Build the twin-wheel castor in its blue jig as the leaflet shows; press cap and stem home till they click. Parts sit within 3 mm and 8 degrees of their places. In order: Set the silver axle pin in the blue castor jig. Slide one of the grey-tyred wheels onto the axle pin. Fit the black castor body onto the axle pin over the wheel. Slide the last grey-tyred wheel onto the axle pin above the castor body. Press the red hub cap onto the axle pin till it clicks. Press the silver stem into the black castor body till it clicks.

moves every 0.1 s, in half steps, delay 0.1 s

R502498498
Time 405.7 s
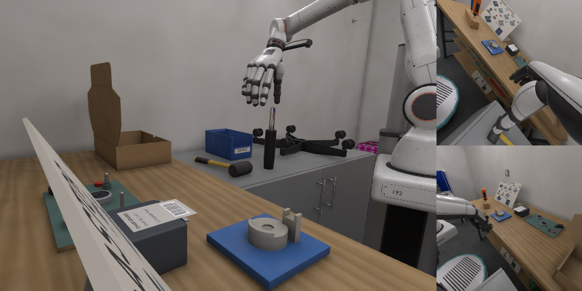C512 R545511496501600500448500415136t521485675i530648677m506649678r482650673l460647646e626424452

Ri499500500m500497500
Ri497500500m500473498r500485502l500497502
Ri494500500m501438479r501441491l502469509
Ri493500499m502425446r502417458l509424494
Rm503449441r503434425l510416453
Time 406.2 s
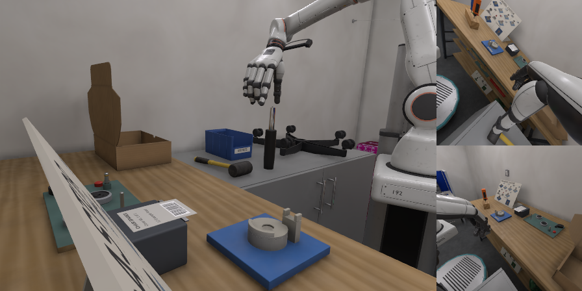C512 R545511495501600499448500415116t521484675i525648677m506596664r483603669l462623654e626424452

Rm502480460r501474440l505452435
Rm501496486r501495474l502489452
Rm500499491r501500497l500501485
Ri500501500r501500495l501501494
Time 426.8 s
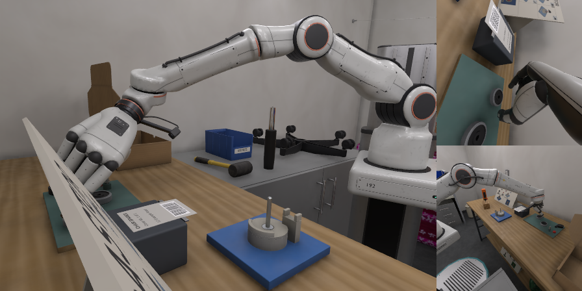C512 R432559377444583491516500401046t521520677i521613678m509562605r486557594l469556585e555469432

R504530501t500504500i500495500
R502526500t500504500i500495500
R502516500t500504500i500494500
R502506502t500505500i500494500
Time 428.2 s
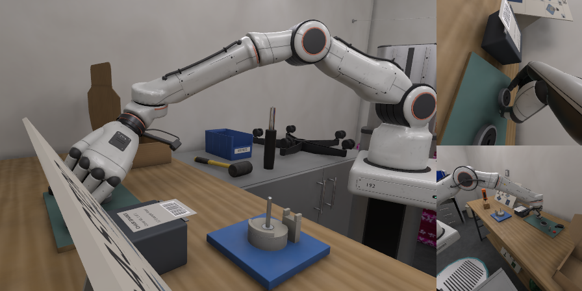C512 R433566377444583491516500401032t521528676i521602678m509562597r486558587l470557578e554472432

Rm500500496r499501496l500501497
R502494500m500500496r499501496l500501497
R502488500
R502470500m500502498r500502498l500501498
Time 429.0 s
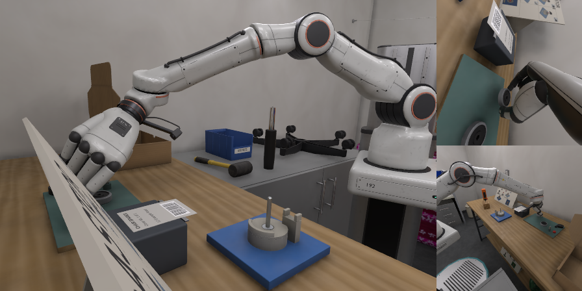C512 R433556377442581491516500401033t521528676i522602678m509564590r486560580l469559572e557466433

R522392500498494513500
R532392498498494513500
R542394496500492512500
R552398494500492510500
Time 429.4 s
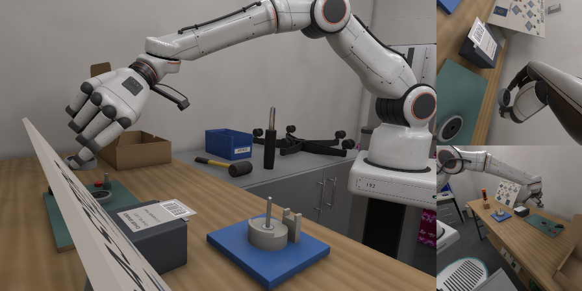C512 R437534377435575487520501402033t521528676i522602678m509564590r486560580l469559572e566452434

R564406492500492508500
R577420489501492506500
R587432489501490504500
R597450487500488502500
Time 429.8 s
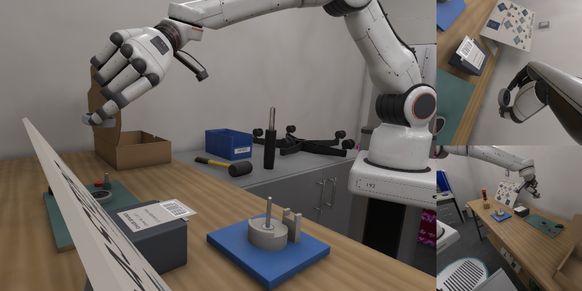C512 R449513374430570483526503403033t521528676i522602678m509564590r486560580l469559572e581438436

R607466485502488500500
R609486485504488497500
R611500484503488495500
R609516485502488491500
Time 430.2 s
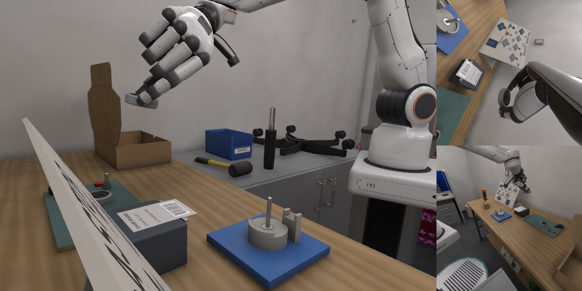C512 R471505371431569478534504406033t521528676i522602678m509564590r486560580l469559572e598427438

R607526483502488491500
R603536486502488491500
R601544486502486489500
R597552485504486487500
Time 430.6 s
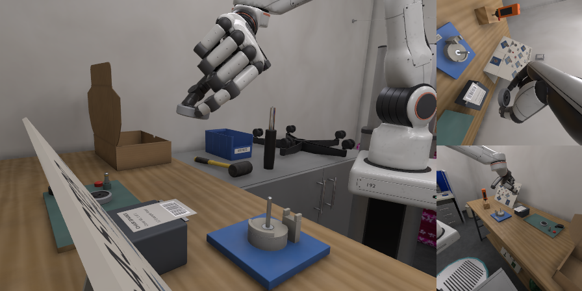C512 R494510368435572474541504409033t521528676i522602678m509564590r486560580l469559572e612422440

R591560486504486487500
R587570487506486487500
R577572489506486487500
R561576490503488485500
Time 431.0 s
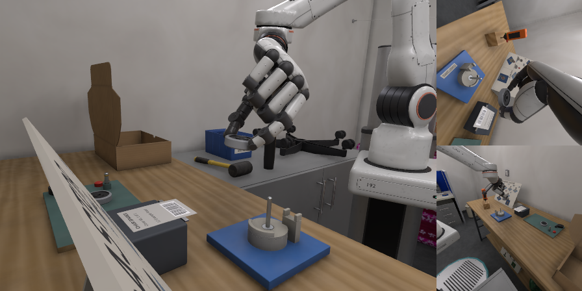C512 R515523365444577470550503414033t521528676i522602678m509564590r486560580l469559572e618421441

R547576493503492485500
R528560497502494489500
R514540499501496494500
R504522501
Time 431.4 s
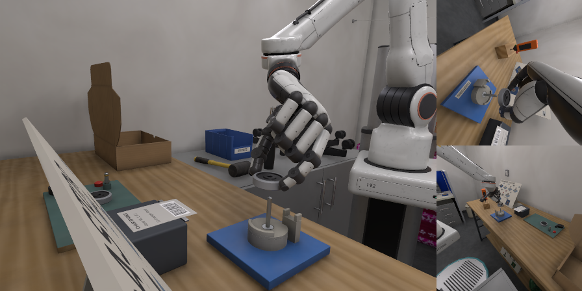C512 R526539363452582469556501417033t521528676i522602678m509564590r486560580l469559572e613422438

R502510502
hold
hold
hold
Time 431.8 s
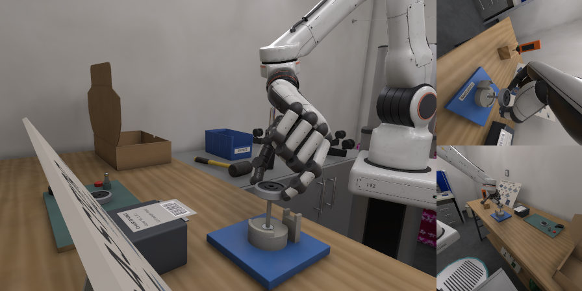C512 R526542363454583468557500418033t521528676i522602678m509564590r486560580l469559572e611423438

R500500500
hold
R500500502
R500500502
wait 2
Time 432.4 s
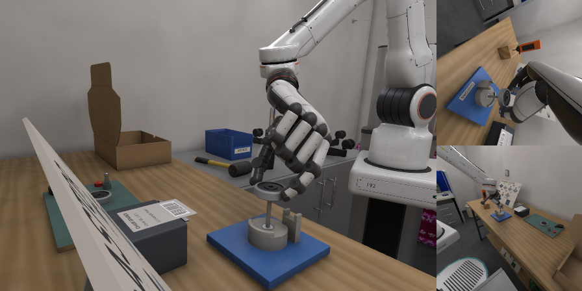C512 R526542363454583468557500418033t521528676i522602678m509564590r486560580l469559572e610423437

hold
R502500500500500502500
R504502499
R504506501500500502500
R502508502
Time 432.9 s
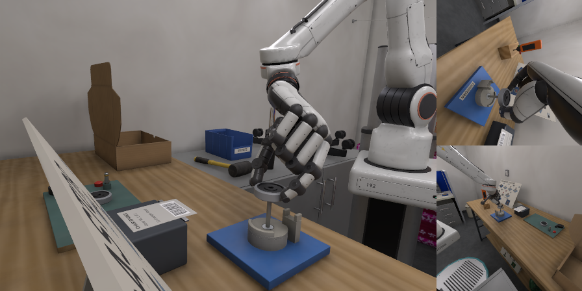C512 R526542363453583468557501418033t521528676i522602678m509564590r486560580l469559572e611423437

R500510500
R500510500
R500510500
R502508502
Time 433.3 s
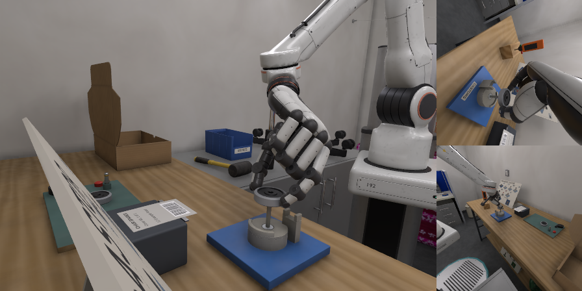C512 R526545363453582469557501418033t521528676i522602678m509564590r486560580l469559572e609423437

R502508502
R500510502
R500510500
R500510500
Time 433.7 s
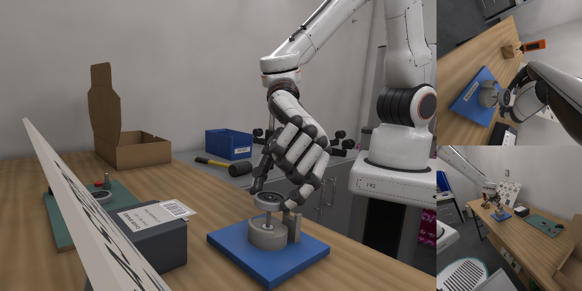C512 R526547363453582469557501418033t521528676i522602678m509564590r486560580l469559572e608424436

R502508502
R502508502
R502510502
R500510500
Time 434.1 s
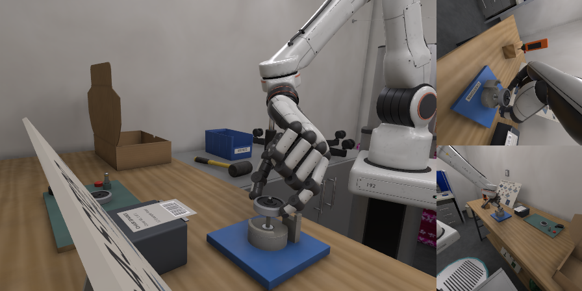C512 R526549363453582469557501418033t521528676i522602678m509564590r486560580l469559572e607424436

R500510500
R502510502
R502510502
R500508502
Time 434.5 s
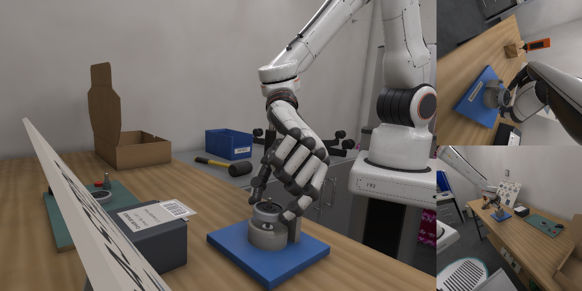C512 R526552363453582469557501418033t521528676i522602678m509564590r486560580l469559572e605425435

R500508502
R502510502
R502510500
R502510500
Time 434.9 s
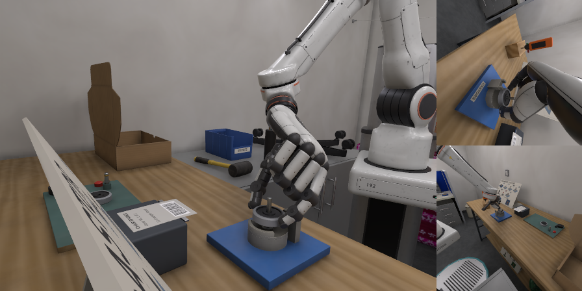C512 R526554363453582468557501418033t521528676i522602678m509564590r486560580l469559572e603426435

R500508500
R502508502
R500508502
R500506502
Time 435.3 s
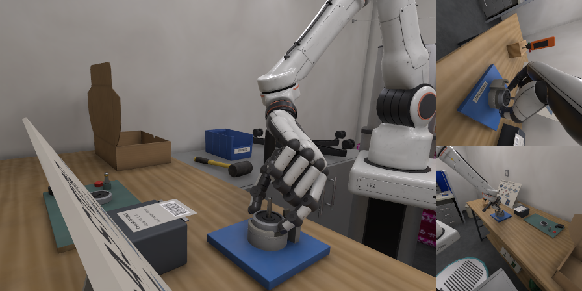C512 R526556363453582469557501418033t521528676i522602678m509564590r486560580l469559572e602426434

hold
R502502502
hold
hold
R502500500t501510499i501490499m500500499r500501499
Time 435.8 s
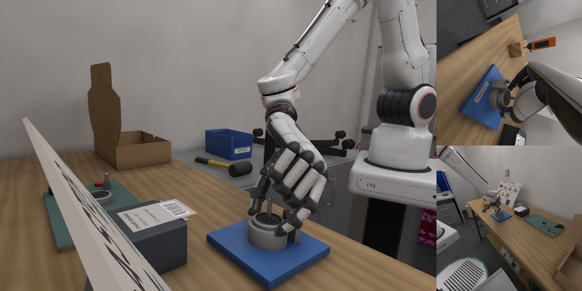C512 R526557363453582468557501418033t521528676i521602678m509564590r486560580l469559572e601427434

R502498500t500503500i500497500r500501500
Rt500499500i500501500m500500501r500499500
R500496500t500499500i500501500m500500501r500499500
R500494500t500499500i500502500
R500490500t500498500i500502500
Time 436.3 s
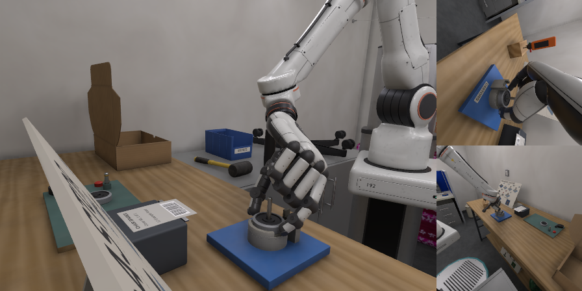C512 R526557363453582468557501418036t521526677i521604678m509564590r486560580l469559572e602426434

R502476502t500496500i500504500
R502458502t500498500i500504500m500499504r500499502l500499502
R498444502500502500500m500499508r500499505l501496504
R493438504m500498510r500499505l500499506
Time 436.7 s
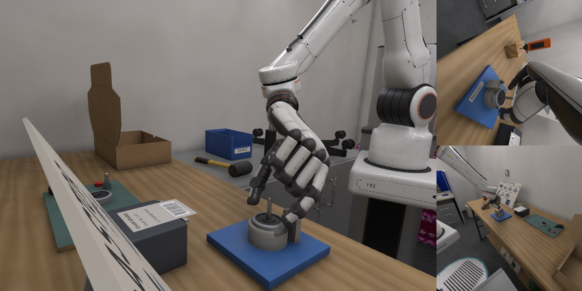C512 R526551363452582469557501418041t521524677i521608678m509563593r486559581l469558574e605425435

R476438511500508502500m500500508r500499509l501499504
R454444517503514504500m500500506
R432456526503518504500m500500504r500499506l500500502
R413472534504522501500l500500502
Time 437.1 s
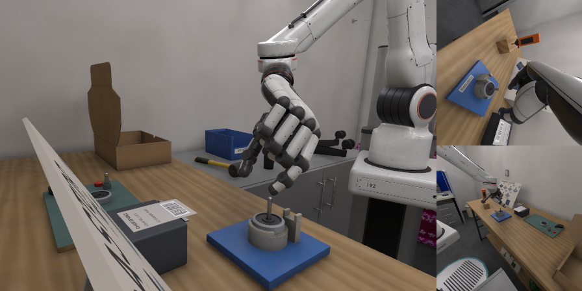C512 R519538366449582473551503414040t521524677i521609678m509562603r486558591l469557579e611423438

R401486538504526501500r499500502l500500502
R401494538504526501500m500500501l501500502
R401498538504526501500r500500501l501500502
R401500538504524501500l500500502
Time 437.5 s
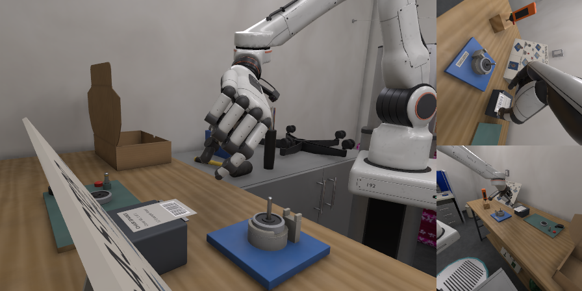C512 R497536374446583485534506406040t521524677i521609678m509561605r486557593l469557582e604425438

R401504538504524501500l500499502
R400506538504526501500
R400506538503526504500l501499501
R400508538501524504500l501500501
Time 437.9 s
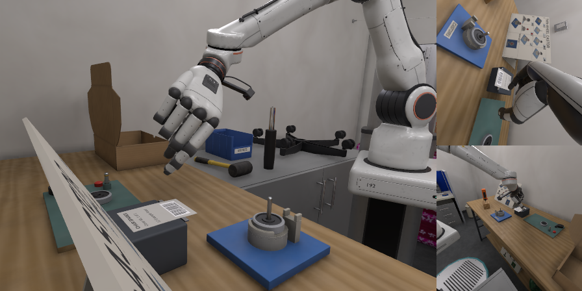C512 R475537383445584498516508402040t521524677i521609678m509561605r486557594l469556584e592430437

R404510539501522504500
R401512538501524506500
R400512538500524508500
R401514538500522508500
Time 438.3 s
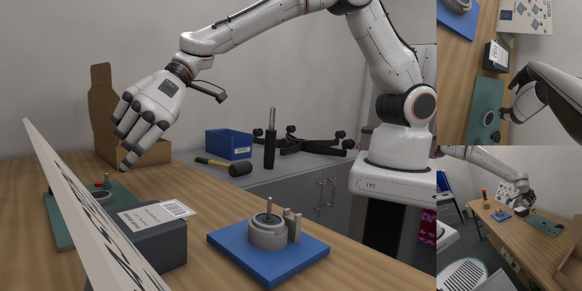C512 R453540392445583508499509400040t521524677i521609678m509561605r486557594l470556584e580438436

R402516540500522508500
R401518538498524509500
R403520537496522511500
R401520538496522513500
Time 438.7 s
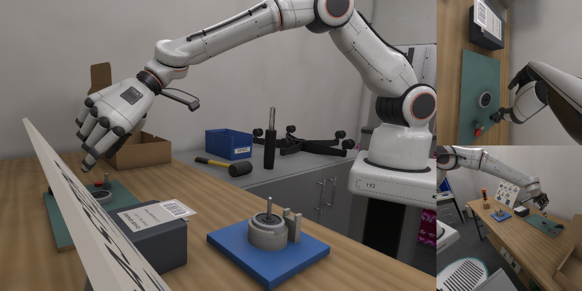C512 R431544401444581517481508402040t521524677i521609678m509561605r486557594l470556584e567450437

R405524537496522513500
R407528535496520513500
R418534530494518513500
R432538526494516513500
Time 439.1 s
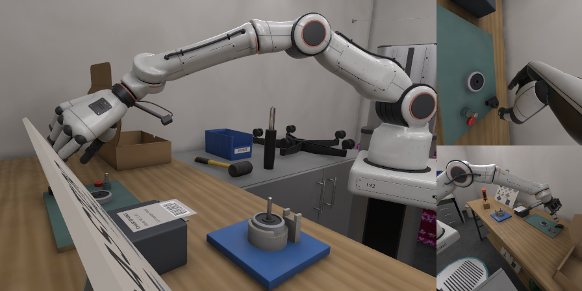C512 R410551409443578524466504406040t521524677i521609678m509561605r486557594l470556584e556467437

R456534515498510511500
R479526506499504506500
R494514499
R500506500
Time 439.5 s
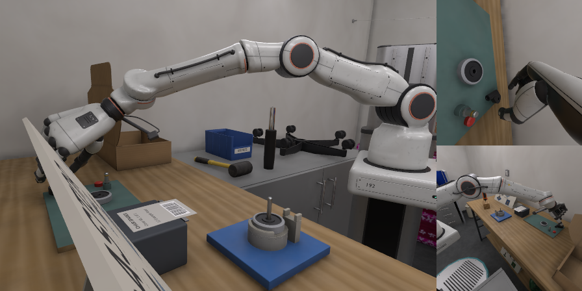C512 R402558412441576526460500409040t521524677i521609678m509561605r486557594l470556584e550480438

R502500500
R502500500500500502500
hold
hold
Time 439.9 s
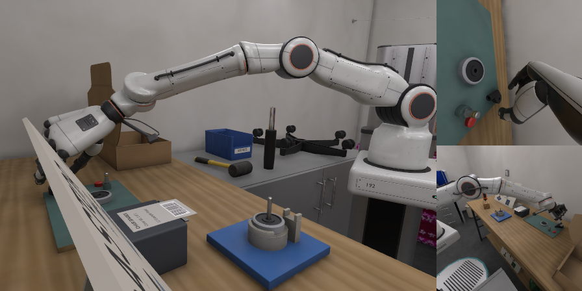C512 R401558412440576527460500408040t521524677i521609678m509561605r486557594l470556584e550480438

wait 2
R504494501
hold
R504494499
hold
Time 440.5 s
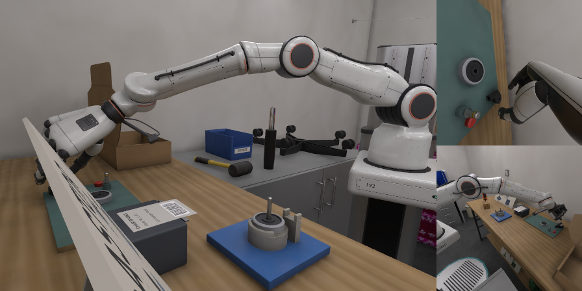C512 R402558412440576526460500408040t521524677i521609678m509561605r486557594l470556584e550480438

hold
hold
R500500502t500506500i500494500
R499502504
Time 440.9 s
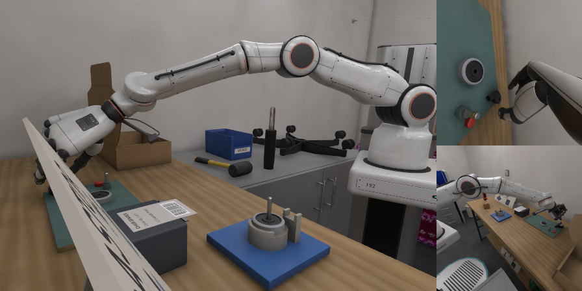C512 R402558412440576526460500408040t521524677i521609678m509561605r486557594l470556584e550480438

R497510505t500506500i500494500
R495518505t500505500i500494500
R499526504t500504500i500494500
R500526502t500504500i500493500
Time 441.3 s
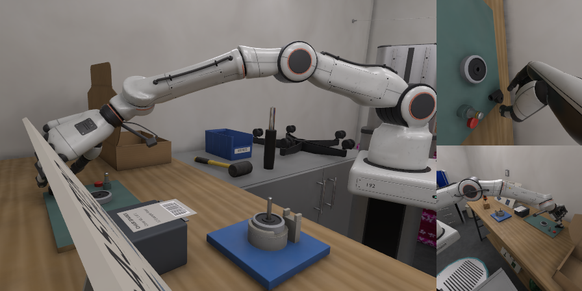C512 R400561413440576527460500409028t521532677i521601678m509561605r486557594l470556584e549483438

R502524502t500504500i500493500
R502520502t500504500i500493500
R502508502t500504500i500493500
R502502500t500505500i500493500
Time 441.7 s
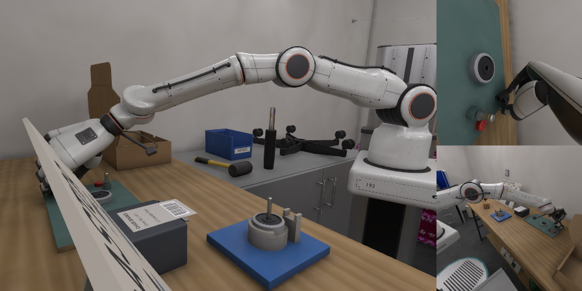C512 R400567413440576527460500409019t521537677i522593679m509561605r486557594l470556584e548486438

R502500500t500505500i500493500
Rt500505500i501493500
Rt500503499i501495498
Rt501509497i502490496m500500497r500500497l500500498
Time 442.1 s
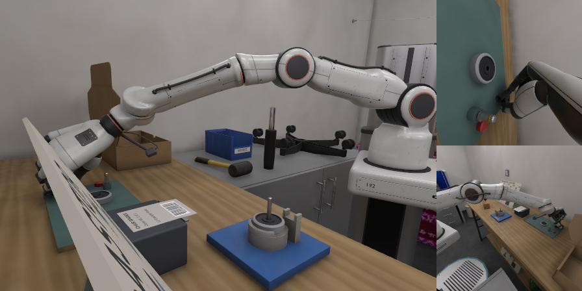C512 R400567413440575526460500408013t521540677i522587679m509562605r486557594l470556584e548487438

Rt501515496i502486495m500499495r500500496l501500496
Rt502516496i502486496m500500495r500500496
Ri502486496m500500495r500500496l501501496
Rm500500495r500500496l501501496
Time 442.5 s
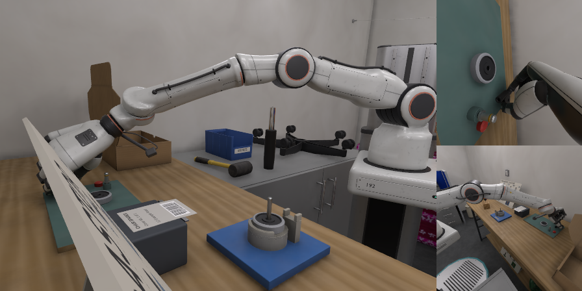C512 R400567413440576526460500408012t521541676i522585678m509562600r486557590l470556581e548487438

Rm500500496r500501496
Rm500500496r500501496l500501497
Rm500500496r499501496l500501497
Rm500500496r499501496l500501497
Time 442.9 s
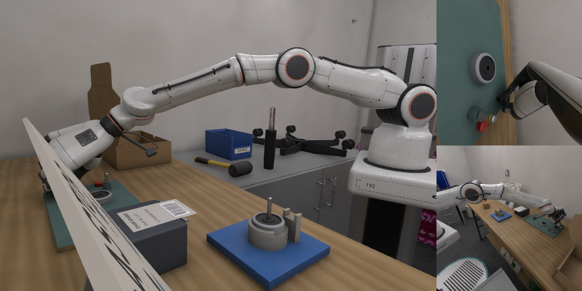C512 R400567413440576526460500408012t521541676i523585678m509562595r487558584l470558576e548487438

Rm500501496l500501497
R504494501
R506488501m500502498r500502498l500501499
R512476498
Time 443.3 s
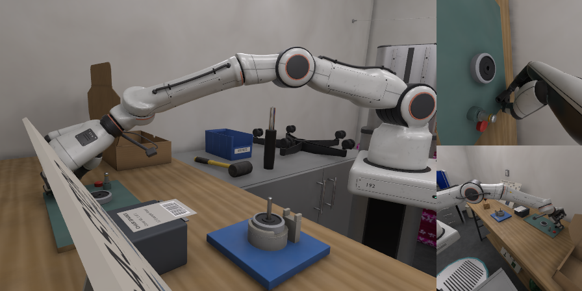C512 R400567413440576526460500408012t521541676i523585678m509563590r486558581l469559573e548486438

R523464491
R545452481497502496500m500500499r499502499
R568450470496506493500
R586452463496506493500
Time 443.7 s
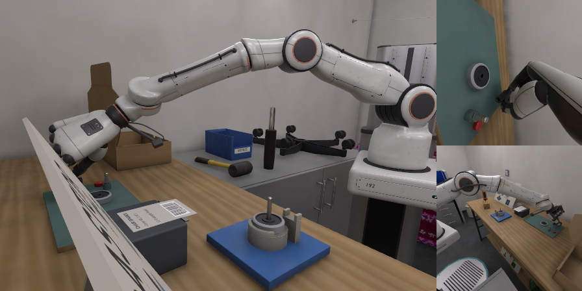C512 R407559410441577526459499409013t521541676i523585678m509564589r486561579l469559572e551476437

R598460460498504492500
R602464461499504494500
R602466459499504494500
R604470459499504494500
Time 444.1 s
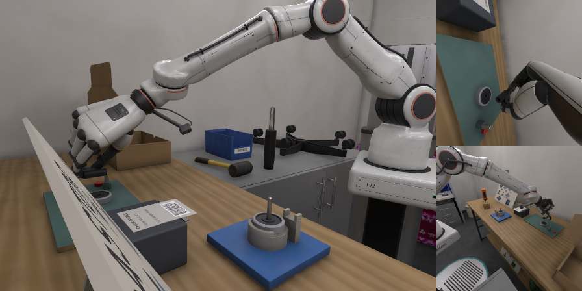C512 R427551402444579527455499410013t521541676i523585678m509564589r485561579l469560572e564454434

R606472459
R608474460
R606474461502502498500t503516496
R607478463
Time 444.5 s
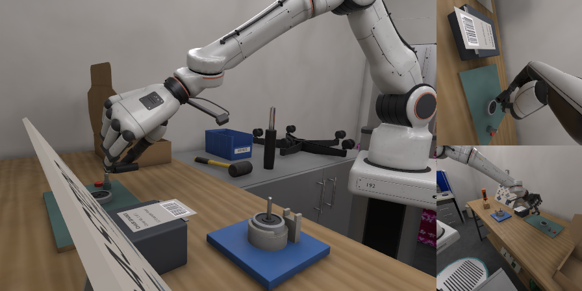C512 R449544393446580527454499411013t521541676i523585678m509564589r485561579l469560572e579439432

R601482464
R575490477500500500500
R547498489
R530504496
